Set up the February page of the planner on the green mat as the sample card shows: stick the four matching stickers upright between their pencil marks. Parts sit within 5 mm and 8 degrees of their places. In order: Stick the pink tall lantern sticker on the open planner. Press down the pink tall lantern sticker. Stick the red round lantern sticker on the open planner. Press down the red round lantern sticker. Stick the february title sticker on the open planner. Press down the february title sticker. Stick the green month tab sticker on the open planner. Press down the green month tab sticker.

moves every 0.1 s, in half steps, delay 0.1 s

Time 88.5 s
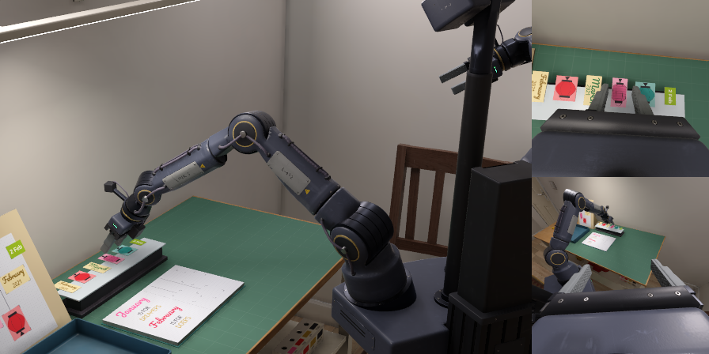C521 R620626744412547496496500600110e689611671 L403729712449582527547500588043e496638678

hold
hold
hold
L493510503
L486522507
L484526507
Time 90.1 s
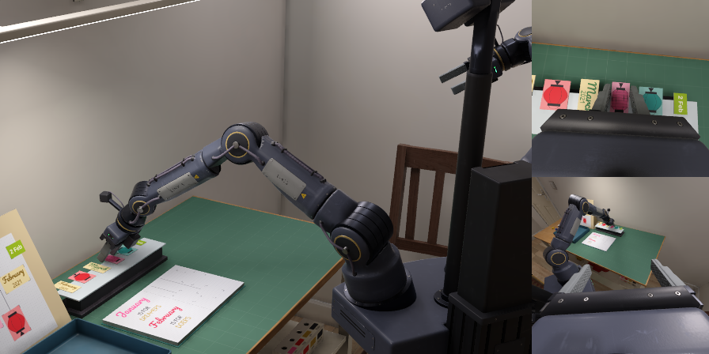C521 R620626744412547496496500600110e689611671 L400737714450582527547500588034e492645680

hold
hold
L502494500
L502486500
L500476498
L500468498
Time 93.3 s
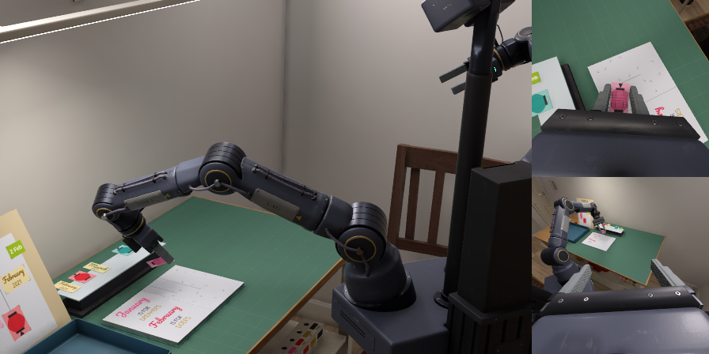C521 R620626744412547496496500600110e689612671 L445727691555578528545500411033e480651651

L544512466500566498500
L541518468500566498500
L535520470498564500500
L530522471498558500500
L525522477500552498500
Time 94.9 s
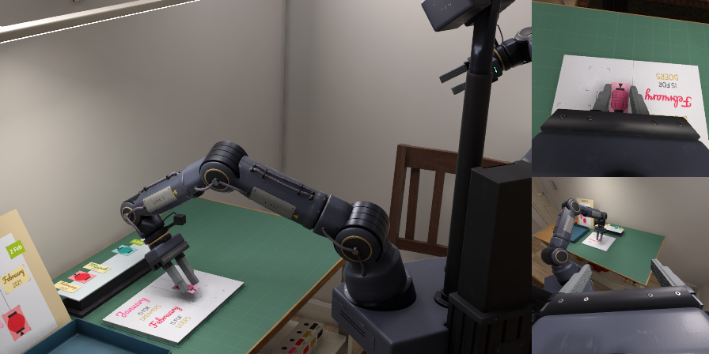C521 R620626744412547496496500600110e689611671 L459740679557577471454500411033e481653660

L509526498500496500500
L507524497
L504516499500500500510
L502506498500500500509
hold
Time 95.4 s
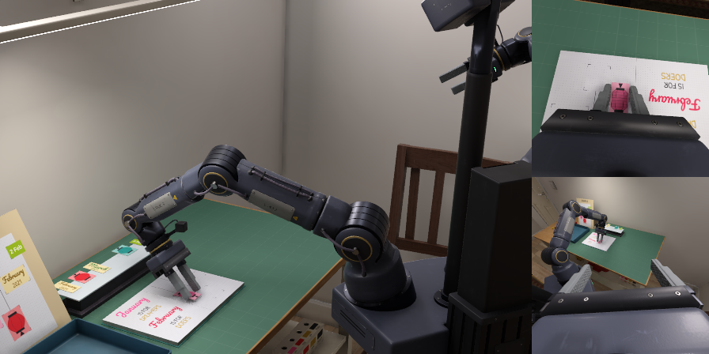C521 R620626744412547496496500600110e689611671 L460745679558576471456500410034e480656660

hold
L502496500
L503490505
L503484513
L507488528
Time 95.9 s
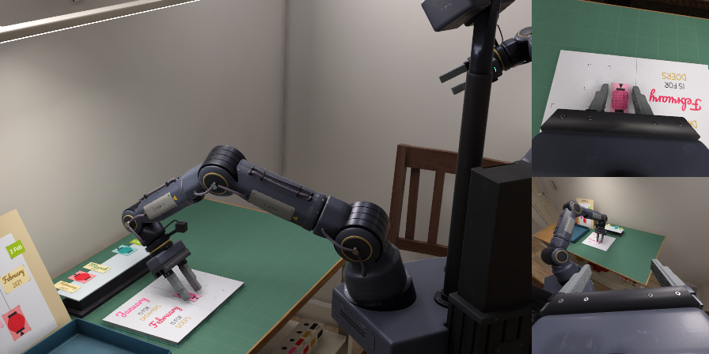C521 R620626744412547496496500600110e689611671 L460744680558576471456500410042e480655661

L507498536
L505510526
L502514509
L502510498
hold
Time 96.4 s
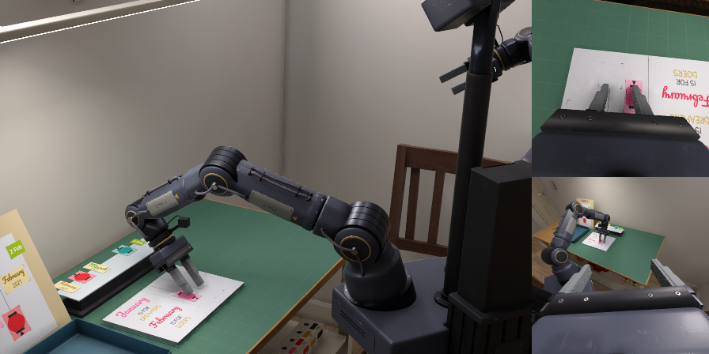C521 R620626744412547496496500600110e689611671 L461745686558576471456500410042e480658664

hold
hold
L500492498
L500478498502498500500
L496464499502488500500
L492458500500474500512
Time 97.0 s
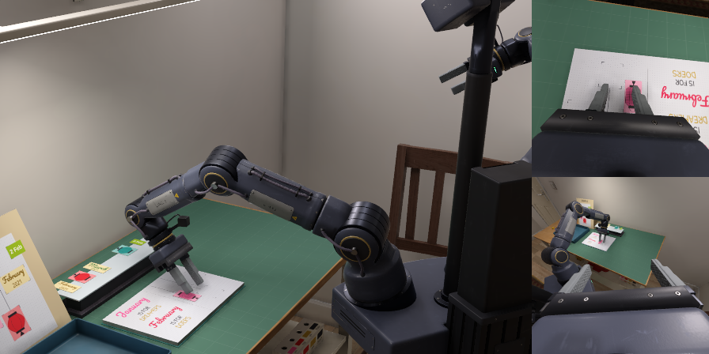C521 R620626744412547496496500600110e689611671 L461744686558576472456500410042e481656664

L487456503500458498500
L482458507500446498500
L476462507500440498500
L470466508501438496500
L462472507501438496500
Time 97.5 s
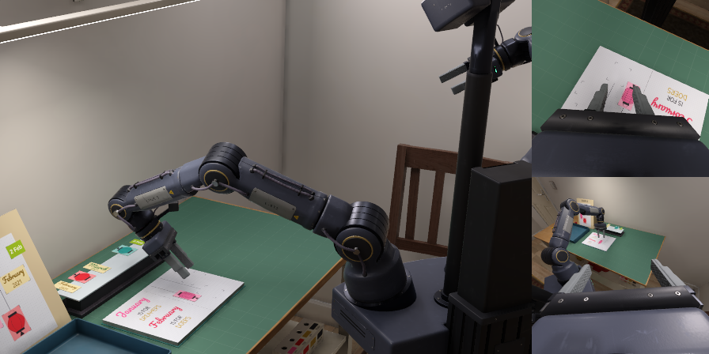C521 R620626744412547496496500600110e689611671 L455732688565576502503500400055e480653655

L456478505500436498500
L454484507500438498500
L448488506502436498500
L446494505502436498500
L448496504502436498500
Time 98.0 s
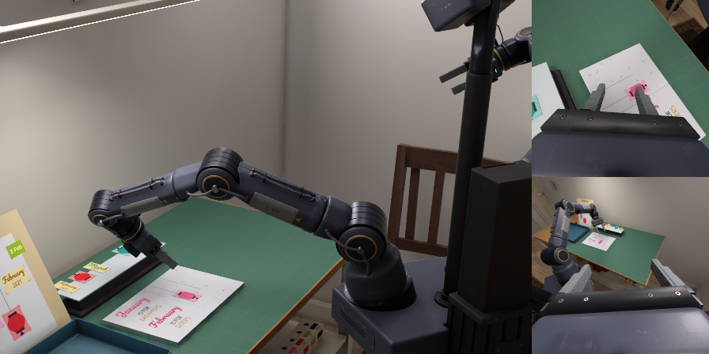C521 R620626744412547496496500600110e689611671 L442727690554574540560500420054e479653646

L446498503502436498500
L445498501502438500500
L443498501502436500500
L445498501504436501500e514476472
L443496499504438501500e515476477
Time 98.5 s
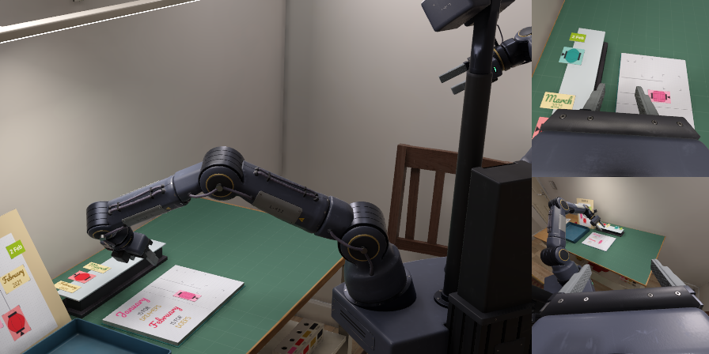C521 R620626744412547496496500600110e689611671 L426727691522572566595500469054e482648638

L443496499502438500500e515474487
L443498499502436500500
L442498496502436502500
L442498492502436502500
L442496492502436502500
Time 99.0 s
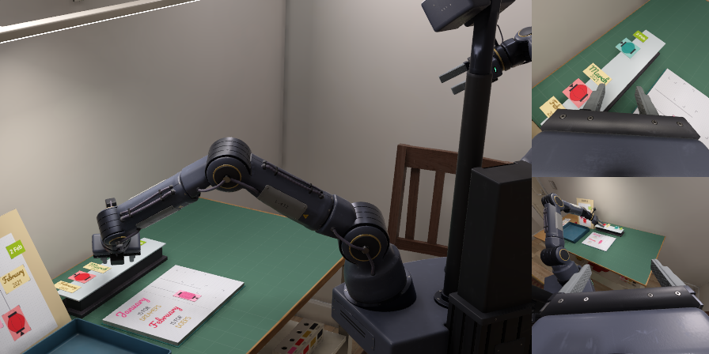C521 R620626744412547496496500600110e689611671 L411727690484571569597500523054e485643637

L445498491502438502500
L447496491502440502500
L451498492502444502500
L457498491502450502500
L463500492500456502500
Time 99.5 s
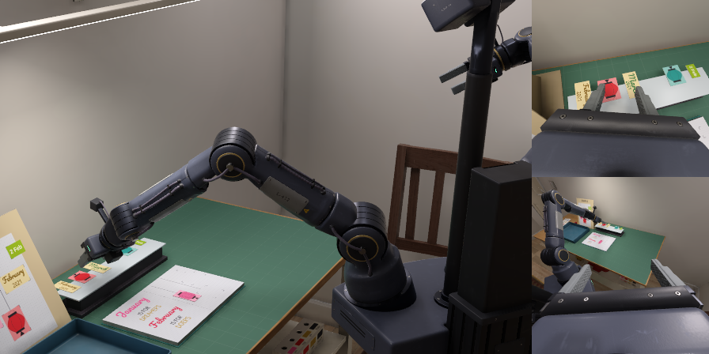C521 R620626744412547496496500600110e689611671 L394727687445569547565499576054e487639644

L471502494500464502500
L486510497500480502500
L498516500
L502514500
L502508498
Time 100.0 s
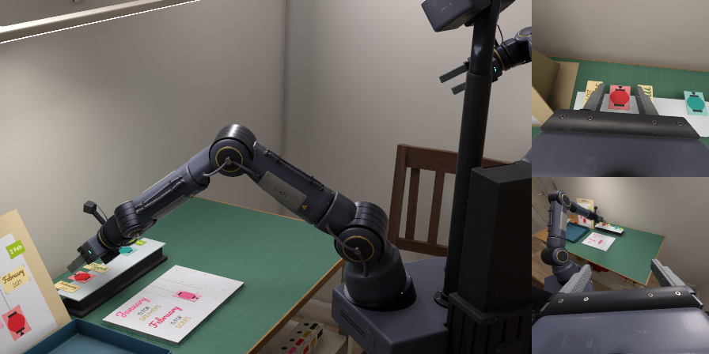C521 R620626744412547496496500600110e689611671 L389730686436568534547500588054e486641650

hold
hold
hold
L493514507
L483532511
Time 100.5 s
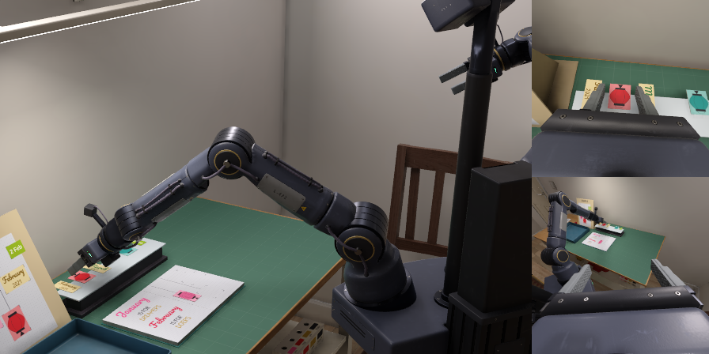C521 R620626744412547496496500600110e689611671 L388732687436568534547500588054e485643651

L488532508
L498522500
L502510498
hold
hold
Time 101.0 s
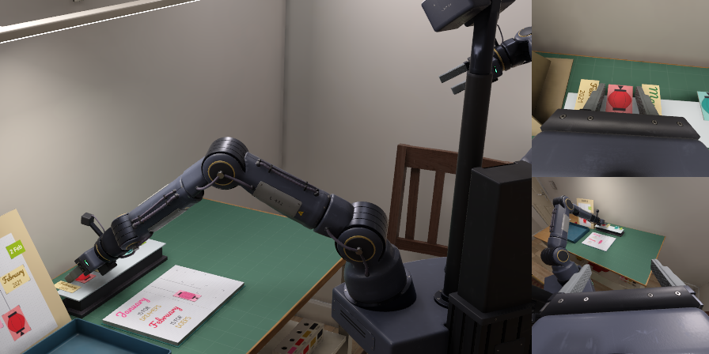C521 R620626744412547496496500600110e689611671 L386737688435568535547500588054e482648650

L504502499500500500480
hold
hold
hold
hold
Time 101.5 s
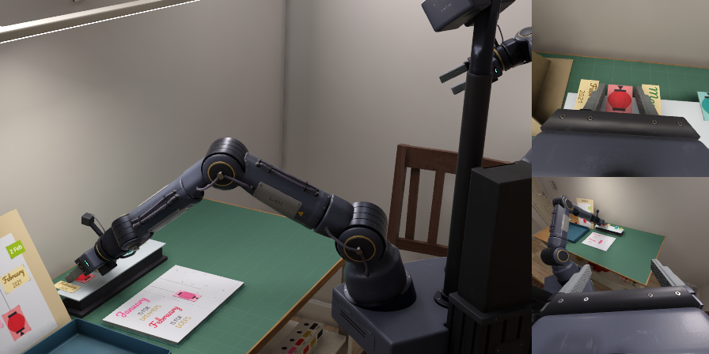C521 R620626744412547496496500600110e689611671 L386737688435568535547500588047e482648650

hold
hold
hold
L504500499
L504498499
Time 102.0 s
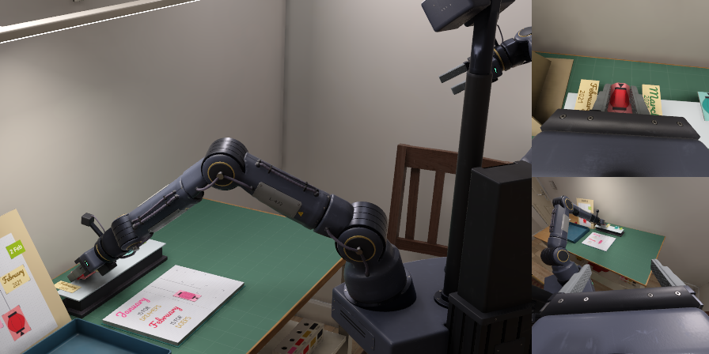C521 R620626744412547496496500600110e689611671 L386737688435568535547500588034e482648650

L504494499
L504492499
L502490498
L502486498
L502480500
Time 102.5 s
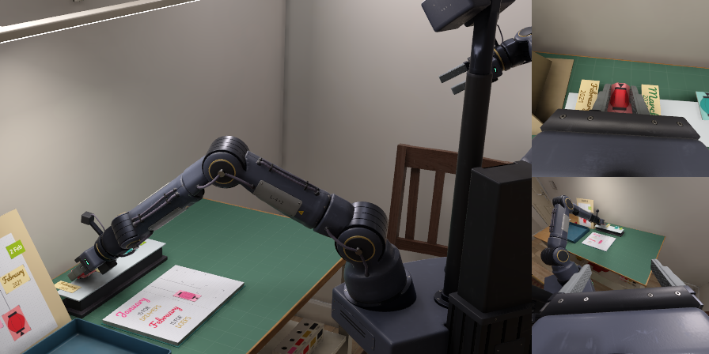C521 R620626744412547496496500600110e689611671 L386736688435568534547500588035e483646651

L502474500
L502472498
L502480498
hold
hold
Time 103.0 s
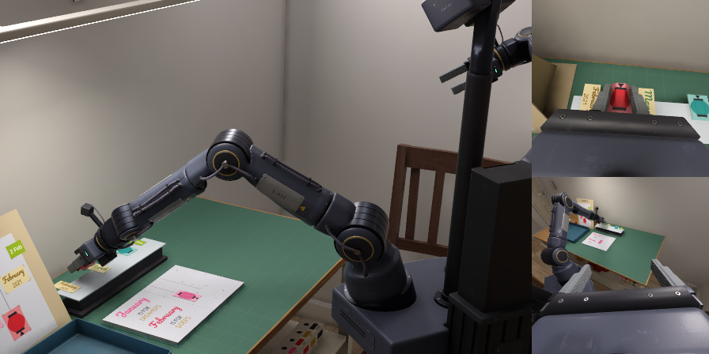C521 R620626744412547496496500600110e689611671 L386731688436568535547500588035e484643653

hold
L510490500500514500500
L520480504500528500500
L532480504500538500500
L545486507500546500500
L558490508500552500500
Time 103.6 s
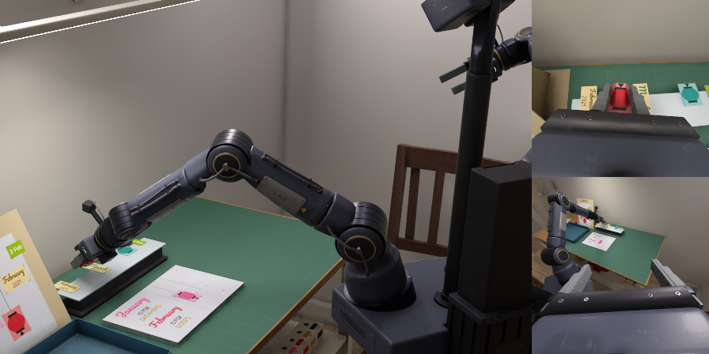C521 R620626744412547496496500600110e689611671 L391728689445569548566500575035e485642644

L564492507500558500500
L570496506502564500500
L573496505502566500500
L575498505500566500500
L576498505500566498500
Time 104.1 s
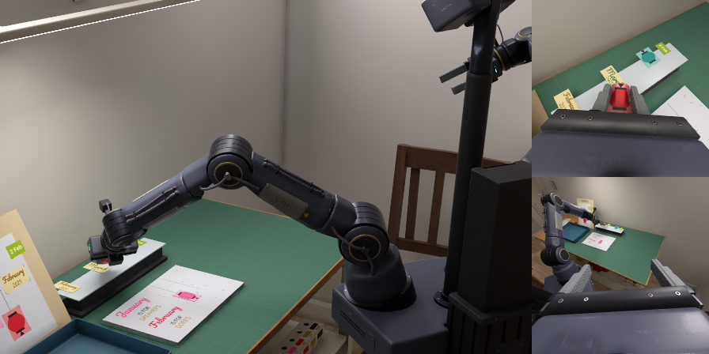C521 R620626744412547496496500600110e689611671 L407727691475568569594501534035e485642637

L575500501500566498500
L576500499500568500500
L576500499500566500500
L576498499500566498500
L574500497498566498500
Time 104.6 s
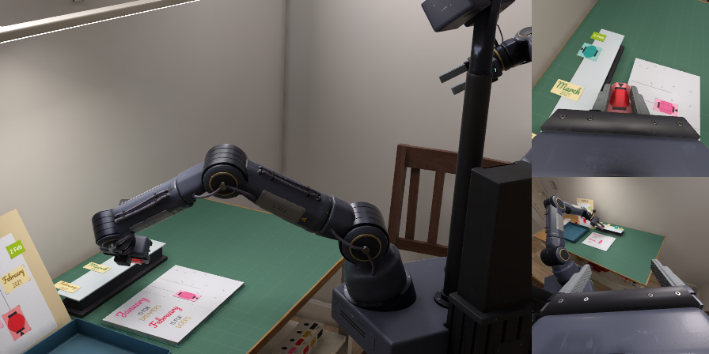C521 R620626744412547496496500600110e689611671 L427727691520568570596501472035e482647636

L573500494498566500500
L573498494500568500500
L571498494500566500500
L571500492500566500500e494508527
L569500490498566500500
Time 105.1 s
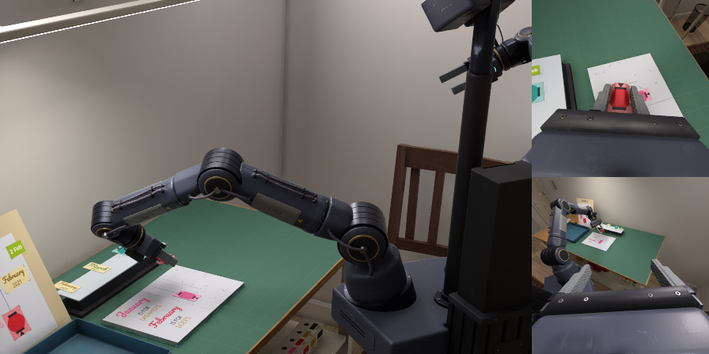C521 R620626744412547496496500600110e689611671 L448727690560568542557501418035e480652644

L568504489498568500500
L563508490500566500500
L559514490500564500500
L556518487498564500500
L547524489498558500500
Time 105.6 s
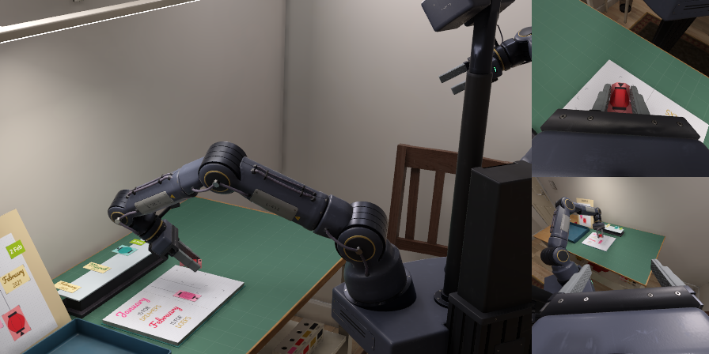C521 R620626744412547496496500600110e689611671 L466730687573568498497500400035e481650654

L537528491500552500500
L528528491500546500500
L522524492500536500500
L511522496500520500500
L504520499
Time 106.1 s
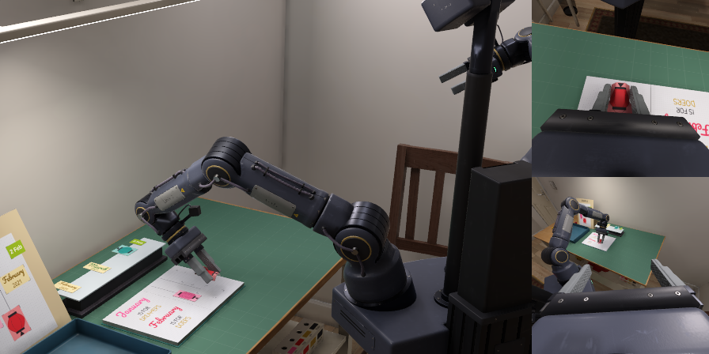C521 R620626744412547496496500600110e689611671 L474738685566568468456500410035e482652662

L502514498
L500508498
L500504498
hold
hold
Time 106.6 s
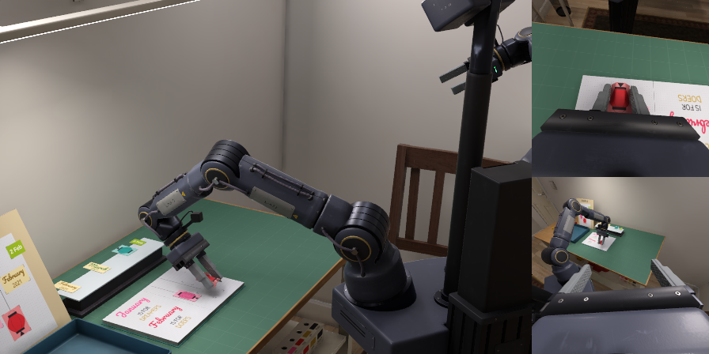C521 R620626744412547496496500600110e689611671 L474741685566568467456500410035e481653662

hold
L502510498
L502522498
L500524500500500502500
L500516500500500502520e495512497
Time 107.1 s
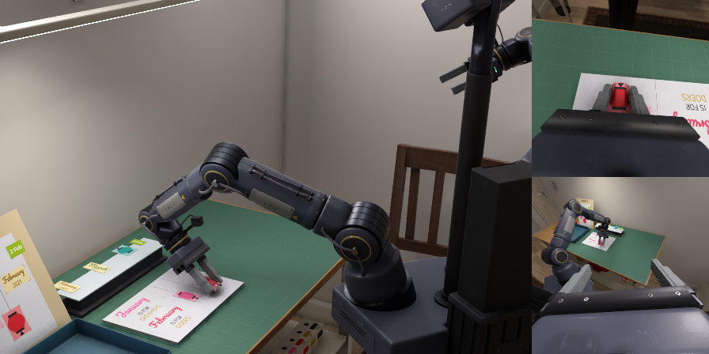C521 R620626744412547496496500600110e689611671 L474745685565568467456500410035e481656663

hold
hold
hold
hold
hold
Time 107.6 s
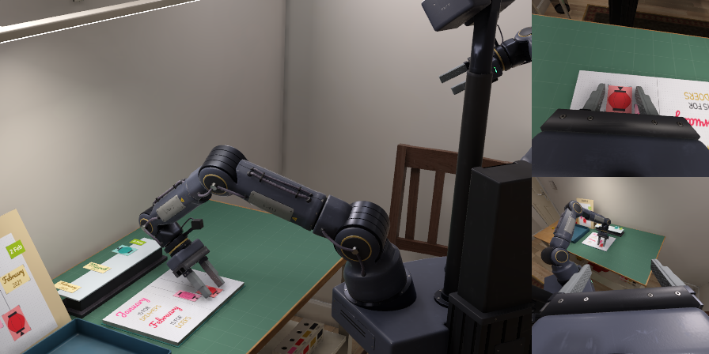C521 R620626744412547496496500600110e689611671 L474746685565568467456500410055e480656662

L501498496
L496490491
L491484484
L479488473
L470498465
L480508476
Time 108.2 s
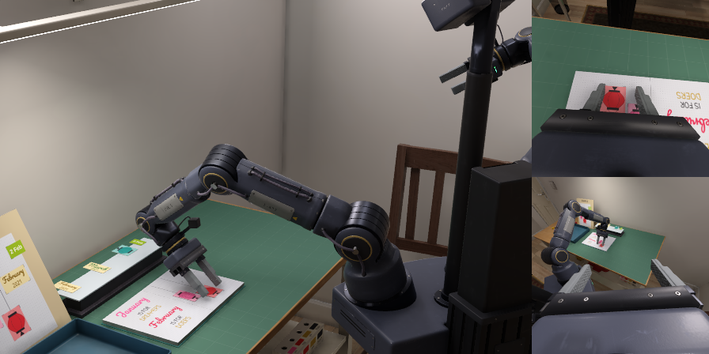C521 R620626744412547496496500600110e689611671 L470744680565568467456500410055e480656660

L496514491
L502510498
L502504498
hold
hold
L502492498
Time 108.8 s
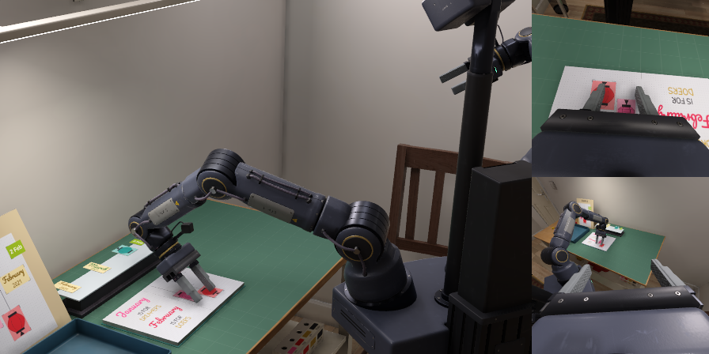C521 R620626744412547496496500600110e689611671 L468745679566568468455500410055e479658660

L500480498500502502500
L493464496500514500500
L485452493498528500488
L476450489498542500500
L468452487498554498500
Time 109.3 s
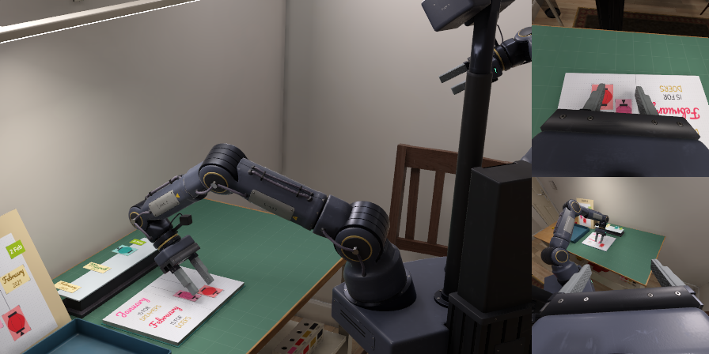C521 R620626744412547496496500600110e689611671 L466737678560568458443500418055e481653662

L458458485498562498500
L448464485496564499500
L440472484496564499500
L436480485496566499500
L435488487498566500500e507490506
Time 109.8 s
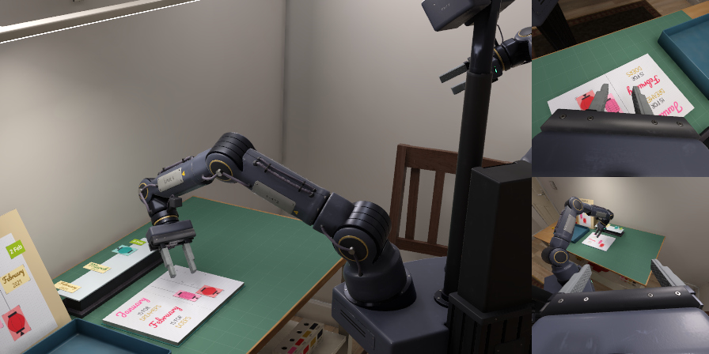C521 R620626744412547496496500600110e689611671 L451728674527566430407500464043e485649669

L433494490498566500500
L429498490498566502500
L430498492498564502500
L434498495498564502500
L431498496497566504500
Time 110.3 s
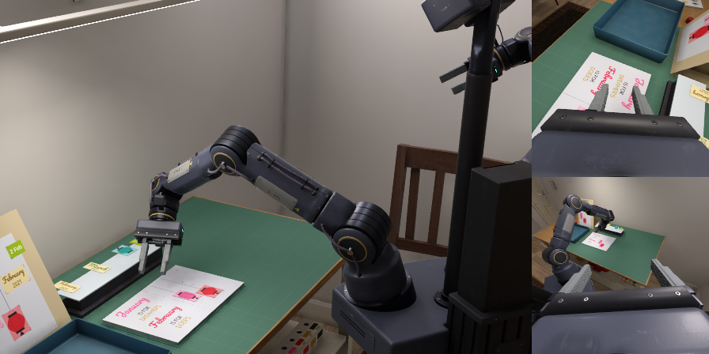C521 R620626744412547496496500600110e689612671 L432727671481564425403500525043e487644667

L431498496497566504500
L433498497498564502500e505474464
L435498499500564502500e504476458
L433500501500566502500
L436500501500564502500
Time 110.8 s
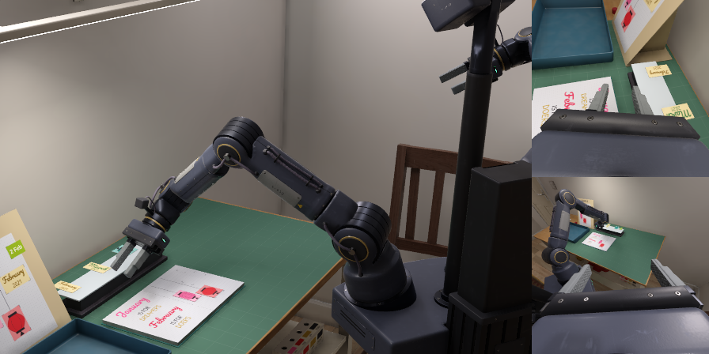C521 R620626744412547496496500600110e689611671 L415726671443561446431500573043e489639660

L438498502501564504500
L438498502501564504500
L440498502502566502500
L444498503502564502500e491504443
L448498504502560502500e483518431
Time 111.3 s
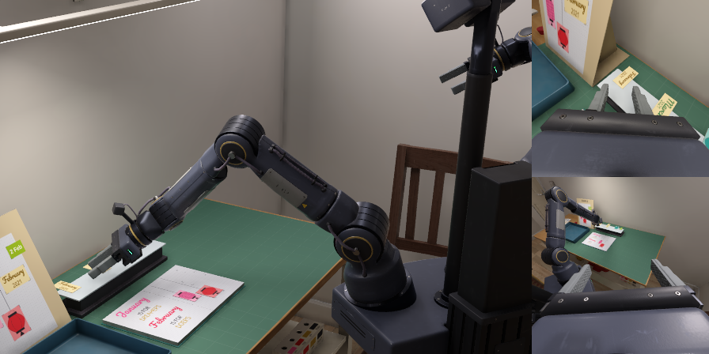C521 R620626744412547496496500600110e689611671 L395726673420559493492500600043e489636646

L454500503502556502500e481532421
L461502500502550500500e481544412
L467498499502540500500e482548417
L474496499504532503500e485546434
L480498498504524503500
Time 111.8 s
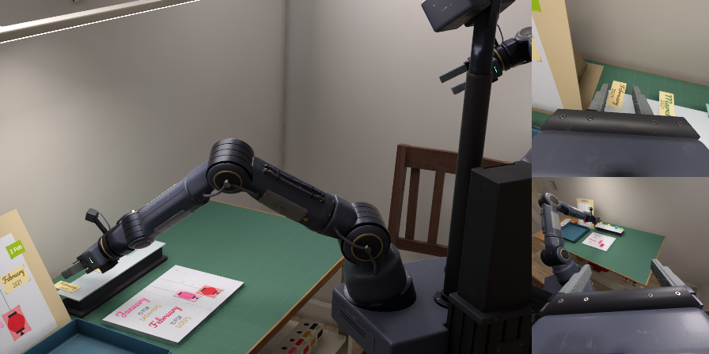C521 R620626744412547496496500600110e689611671 L384727674424558530537501593043e484646627

L486502497502518500500
L494508499
L500516500
L502514500
L502508500
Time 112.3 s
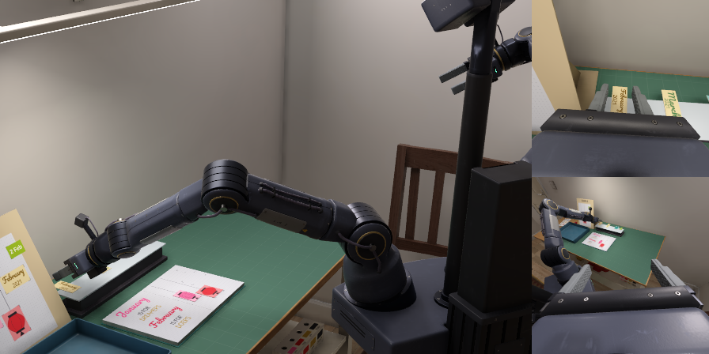C521 R620626744412547496496500600110e689611671 L382729674428558539547500588043e483651623

hold
L502498498
hold
hold
L493514505
L484530509
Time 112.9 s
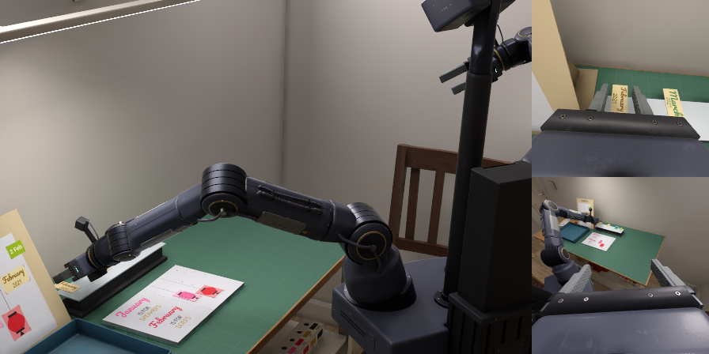C521 R620626744412547496496500600110e689611671 L381731674428557539547500588043e481654623

L488530508
L498518502
L502506500
hold
hold
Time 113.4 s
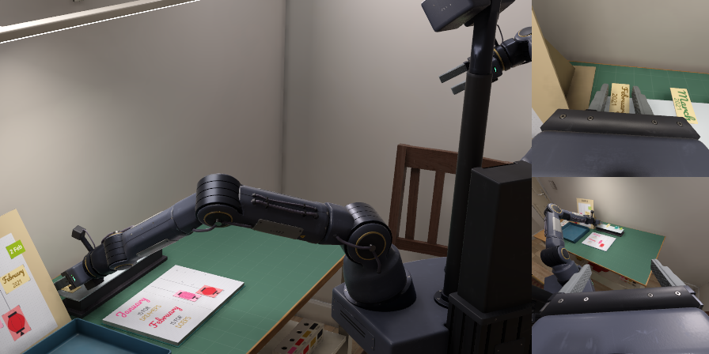C521 R620626744412547496496500600110e689611671 L379737675428557539547500588043e479659624

L502498498500500500480
hold
hold
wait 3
L502496498
L502490498
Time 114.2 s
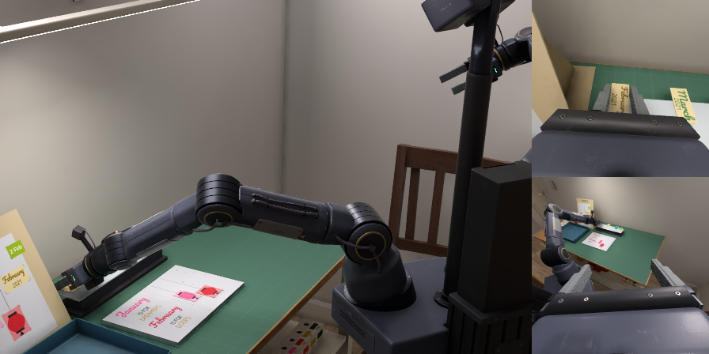C521 R620626744412547496496500600110e689611671 L379737675428557539547500588034e479659624

L502480500
L502470500
L504468501
L504478501
L502490500
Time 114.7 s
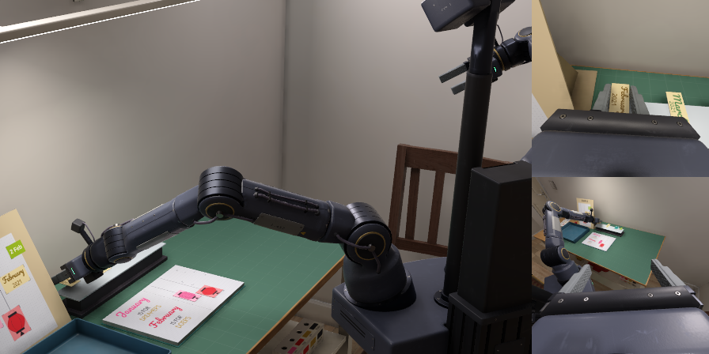C521 R620626744412547496496500600110e689611671 L379731675428557539547500588033e481654625

hold
hold
L515486505500488502500
L531476510502476502500
L550478516502468502500
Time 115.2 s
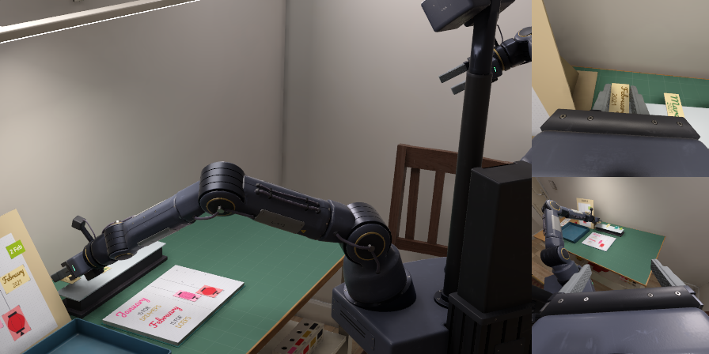C521 R620626744412547496496500600110e689611671 L381729676425557535542500591033e483649628

L563486521500462502500
L574494525500454502500e518456561
L586496528500448502500
L594500527500444502500
L598500530500442502500
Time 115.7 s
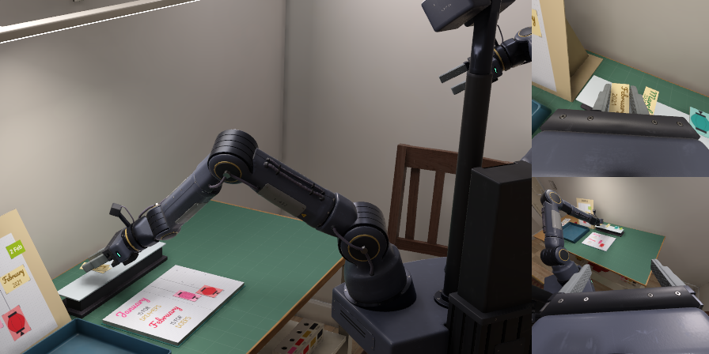C521 R620626744412547496496500600110e689611671 L400726683416555502502499600034e487638644

L600500531498442502500
L604500531498442502500e496520571
L604500531500442502500
L602500531498444502500
L605504536498444502500
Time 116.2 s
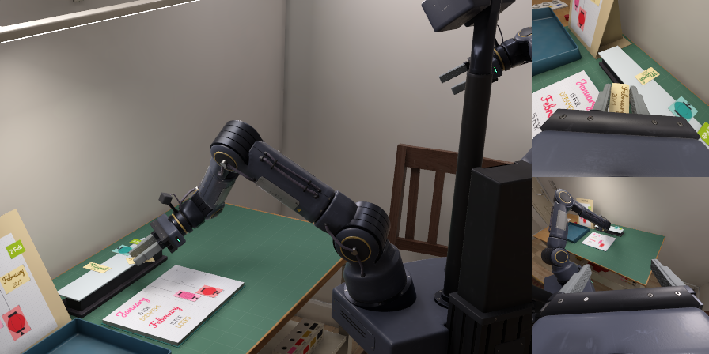C521 R620626744412547496496500600110e689612671 L427727691426553459451499587034e487642663

L603512535497444504500e498550579
L592524529498448502500
L581536525498452502500e506554571
L562540519498460502500e517542569
L544540513500468500500e521532559
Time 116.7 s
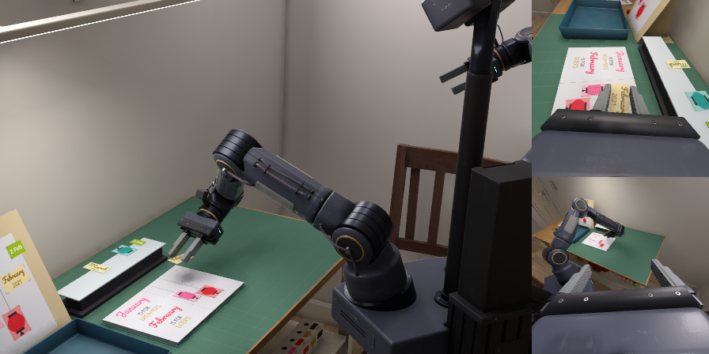C521 R620626744412547496496500600110e689611671 L452733699453550427416500554033e489655683

L525534507500482500500e516522540
L508524502e508512520
L500516498e502508509
L500508498502500500500
L500504500
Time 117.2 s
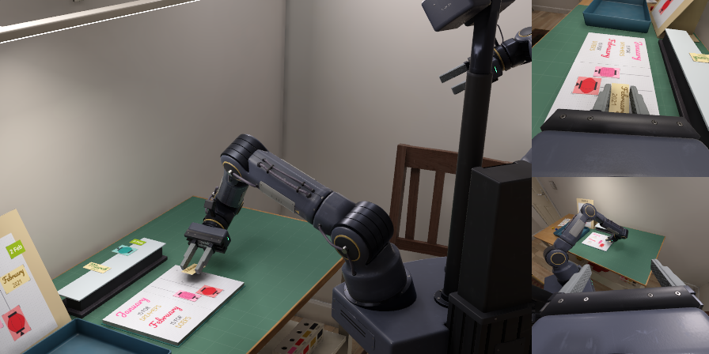C521 R620626744412547496496500600110e689611671 L456740700461550422410500545033e491658689

hold
hold
hold
L502512498
L502524498
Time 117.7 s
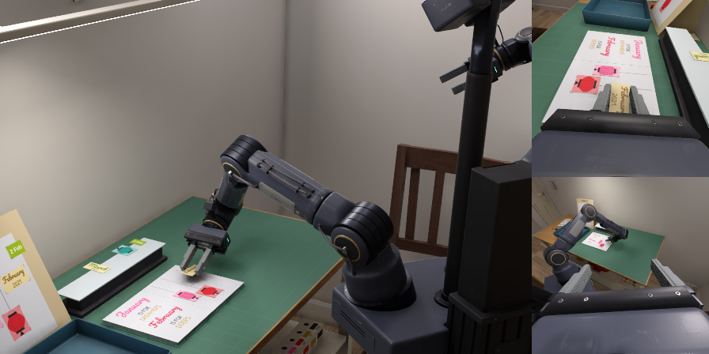C521 R621626744412547496496500600110e689611671 L456742700461550423410499545033e491659689

L500522498
L500514498500500500510
L502506498500500500509
hold
hold
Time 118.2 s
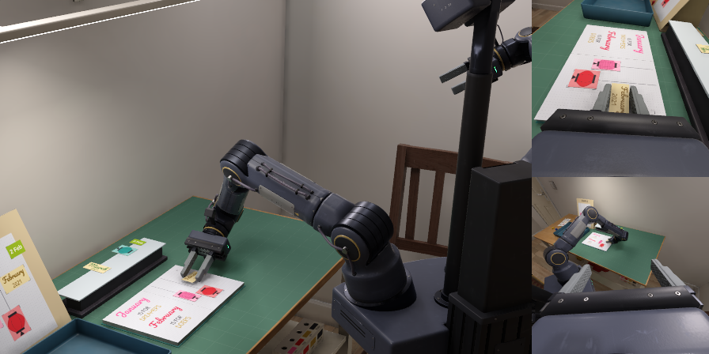C521 R620626744412547496496500600110e689611671 L456745700461550422410500545042e491662690

hold
L500498498
hold
L507490497
L517484497
L531488496
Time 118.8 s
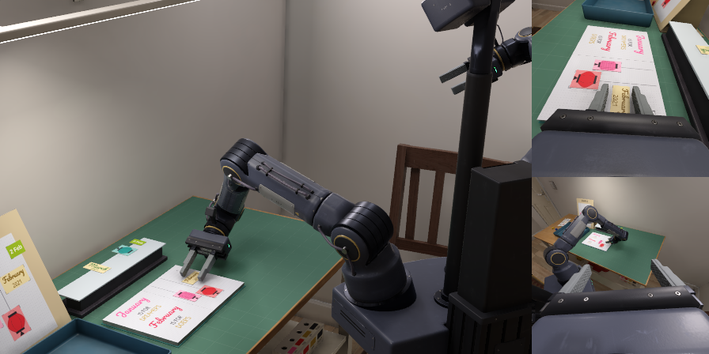C521 R620626744412547496496500600110e689611671 L458744700461550422410500545042e491660690

L540498496
L529508498
L511514498
L500510498
hold
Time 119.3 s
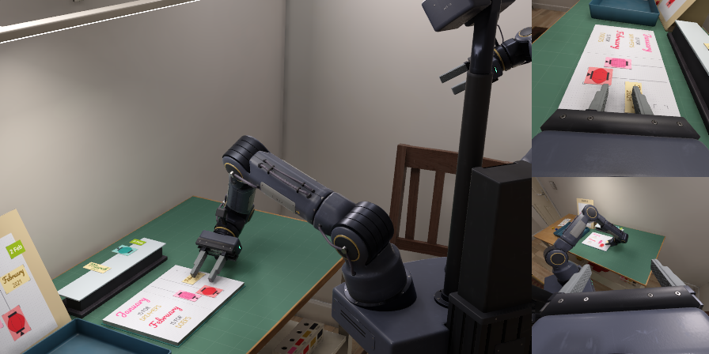C521 R621626744412547496496500600110e689611671 L463745700461550422411499545042e492660691

L500504498500500498500
hold
L502502498
L502492498
L498480498500502498500
L489460504500512498500
L482448511502526498492
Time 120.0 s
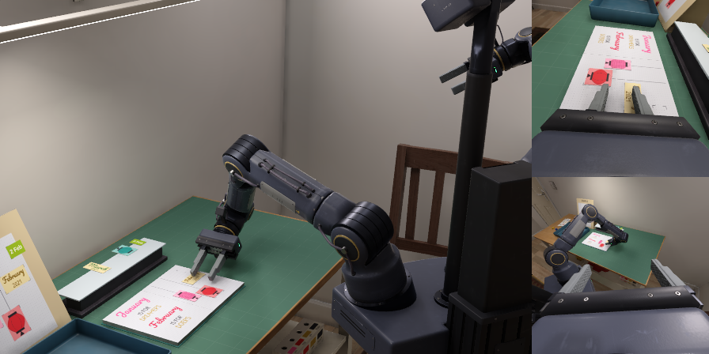C521 R620626744412547496496500600110e689611671 L463742700460550423411500546042e493656690

L469442520502540498500e508446473
L457444530502552498500e509446467
L445456538502558498500e509452467
L435466546502562498500e505460466
L430480551502562498500e499472467
